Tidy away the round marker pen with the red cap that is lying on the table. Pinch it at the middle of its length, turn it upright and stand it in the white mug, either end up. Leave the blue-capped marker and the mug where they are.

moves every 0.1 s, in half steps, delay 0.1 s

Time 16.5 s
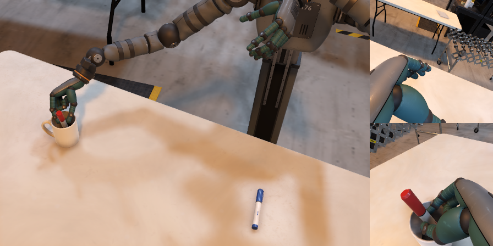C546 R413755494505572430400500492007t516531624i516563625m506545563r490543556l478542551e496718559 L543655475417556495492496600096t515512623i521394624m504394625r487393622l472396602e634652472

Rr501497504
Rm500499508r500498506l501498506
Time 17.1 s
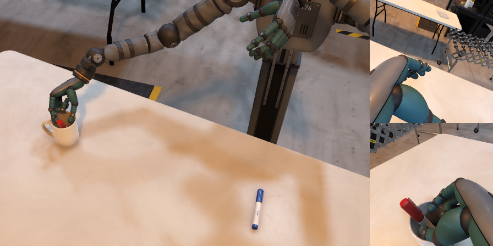C546 R413755494505572430400500492014t515526624i515568626m506543571r490540563l478540557e495718559 L543655475417556495492496600096t515512623i521394624m504394625r487393622l472396602e634652472

R503478509m500500502r500500502
R503464518t499495500i500505500m500500502r500500502l501500501
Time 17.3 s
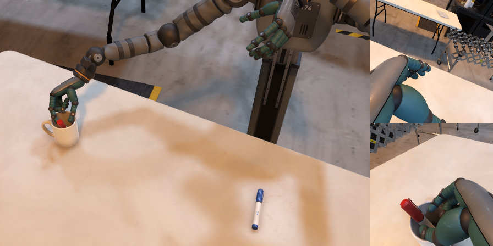C546 R413753495505572430400500492014t515526624i515568626m506543572r490540564l478540558e496718560 L543655475417556496492496600096t515512623i521394624m504394625r487393622l472396602e634652472

R503450524t499490500i500509500r500500502
R501440530t500491500
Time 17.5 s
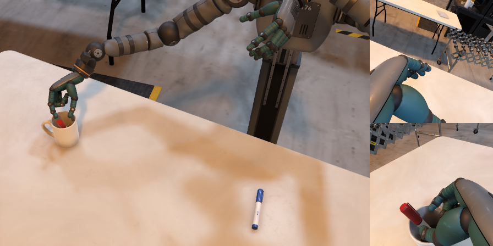C546 R413748497505572430400500492020t515522624i515572626m507543574r490540565l479540559e495717563 L543655475417556496492496600096t515512623i521394624m504394625r487393622l472396602e634652472

R500434534l500499501
R501434536
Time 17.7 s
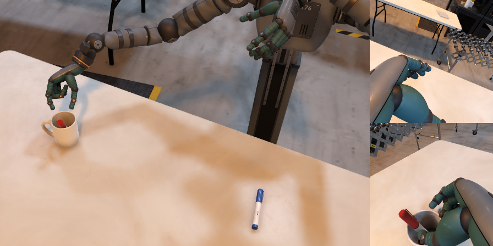C546 R413741501505572430400500492028t515517624i515576626m506543574r490540566l479540559e494716567 L543655475417556496492496600096t515512623i521394624m504394625r487393622l472396602e634652472

R500436538
R501442534
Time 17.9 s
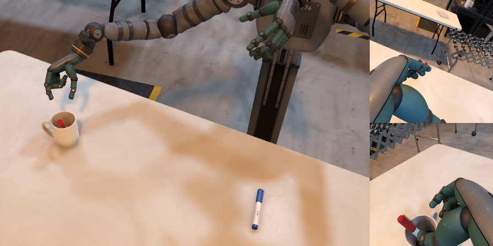C546 R412734505505572431400500492028t515517624i515577626m506543574r490540566l478539559e494714570 L543655475417556496492496600096t515512623i521394624m504394625r487393622l472396602e634652472

R501452528
R503468518
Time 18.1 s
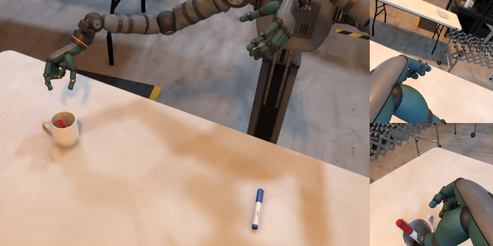C546 R412729508505572430400500492028t515516624i515577626m506543574r490540566l478539559e493713572 L543655475417556496492496600096t515512623i521394624m504394625r487393622l472396602e634652472

R501484509500498500500
hold
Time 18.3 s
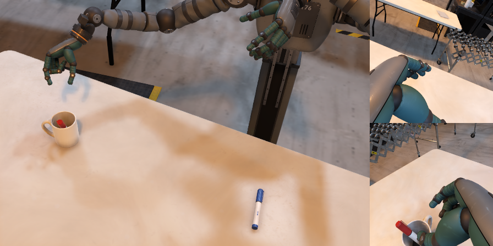C546 R412727509506572431400500491028t515516624i515577626m506543574r490540566l478539559e492712572 L543655475417556496492496600096t515512623i521394624m504394625r487393622l472396602e634652472

hold
hold
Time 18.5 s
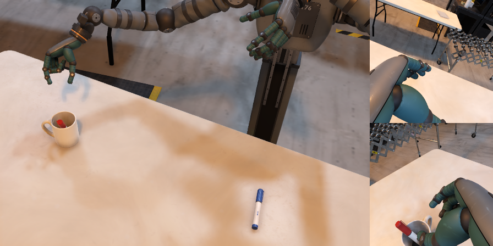C546 R412727509506572431400500491028t515516624i515577626m506543574r490540566l478539559e492712572 L543655475417556495492496600096t515512623i521394624m504394625r487393622l472396602e634652472

hold
hold
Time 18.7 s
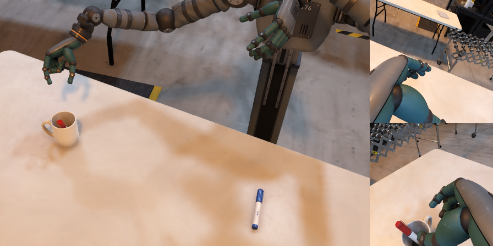C546 R412727509506572431400500491028t515516624i515577626m506543574r490540566l478539559e492712572 L543655475417556495492496600096t515512623i521394624m504394625r487393622l472396602e634652472

R506500500
hold
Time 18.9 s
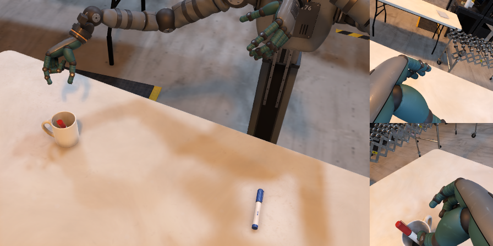C546 R412727509506572431400500491028t515516624i515577626m506543574r490540566l478539559e493712572 L543655475417556495492496600096t515512623i521394624m504394625r487393622l472396602e634652472

hold
hold
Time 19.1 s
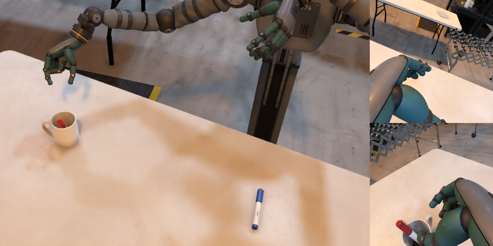C546 R413727509506572431400500491028t515516624i515577626m506543574r490540566l478539559e493712572 L543655475417556495492496600096t515512623i521394624m504394625r487393622l472396602e634652472

hold
hold
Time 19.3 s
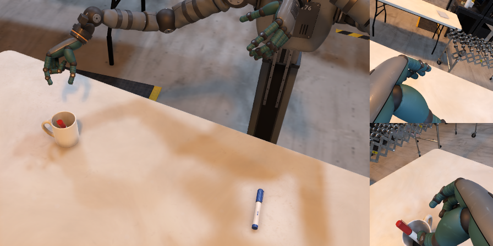C546 R412727509506572431400500491028t515516624i515577626m506543574r490540566l478539559e493712572 L543655475417556495492496600096t515512623i521394624m504394625r487393622l472396602e634652472

hold
hold
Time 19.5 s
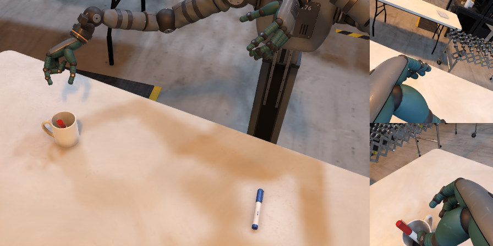C546 R412727509506572431400500491028t515516624i515577626m506543574r490540566l478539559e493712572 L543655475417556495492496600096t515512623i521394624m504394625r487393622l472396602e634652472

hold
hold
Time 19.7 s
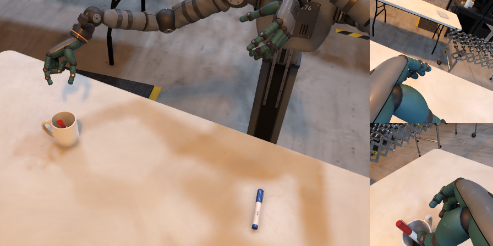C546 R412727509506572431400500491028t515516624i515577626m506543574r490540566l478539559e493712572 L543655475417556495492496600096t515512623i521394624m504394625r487393622l472396602e634652472

hold
hold
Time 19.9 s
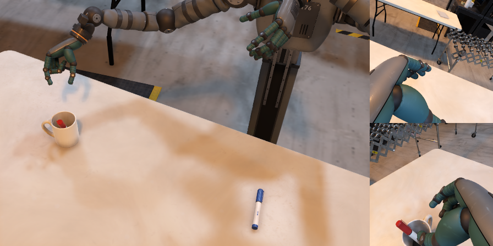C546 R412727509506572431400500491028t515516624i515577626m506543574r490540566l478539559e493712572 L543655475417556495492496600096t515512623i521394624m504394625r487393622l472396602e634652472

hold
hold
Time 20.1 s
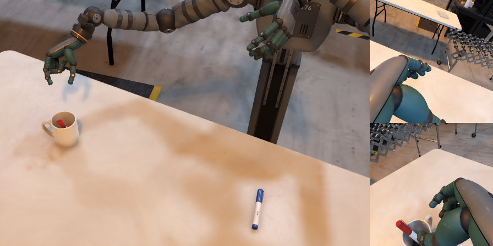C546 R412727509506572431400500491028t515516624i515577626m506543574r490540566l478539559e493712572 L543655475417556495492496600096t515512623i521394624m504394625r487393622l472396602e634652472

hold
hold
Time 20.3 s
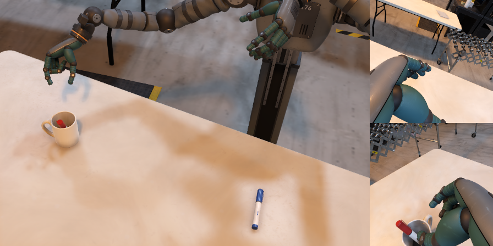C546 R412727509506572431400500491028t515516624i515577626m506543574r490540566l478539559e493712572 L543655475417556495492496600096t515512623i521394624m504394625r487393622l472396602e634652472

done
